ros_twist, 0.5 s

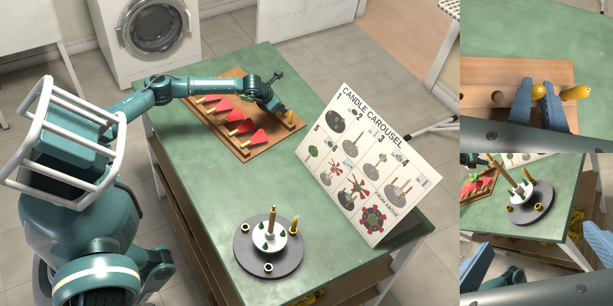R 318 -363 215, 57 65 -50, 58 -75 -31, 110. L 714 385 68, 63 11 -77, 17 -98 0, 13. Base. Camera 224 -644 1180, 17 61 -77, 96 -27 0

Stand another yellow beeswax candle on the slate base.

right_twist: {linear: {x: 0.000, y: 0.000, z: 0.000}, angular: {x: 0.00, y: 0.00, z: 0.00}}
right_gripper: {position: 0.110}
left_twist: {linear: {x: 0.001, y: 0.001, z: 0.073}, angular: {x: 0.00, y: 0.00, z: 0.00}}
left_gripper: {position: 0.000}
cmd_vel: {linear: {x: 0.000, y: 0.000}, angular: {z: 0.000}}
